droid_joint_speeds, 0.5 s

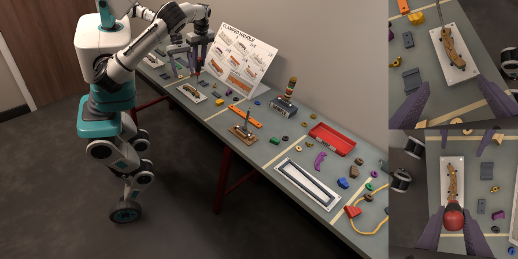R joints 131 -4 -125 75 -38 73 129, 459 35 209, 0 0 -100, 95 32 0, 33. L joints 74 71 -84 119 101 -54 -35, 415 178 70, 14 -56 -82, -97 -25 0, 90. Torso joints 321. Base. Camera 155 -1097 889, 19 69 -70, 98 -21 5

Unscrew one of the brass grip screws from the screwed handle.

[0.01, -0.01, -0.03, 0.01, 0.03, -0.02, 0.17, 1.00, 0.00, 0.00, 0.00, 0.00, 0.00, 0.00, 0.00, 0.29, 0.000, 0.000, 0.000, 0.000]
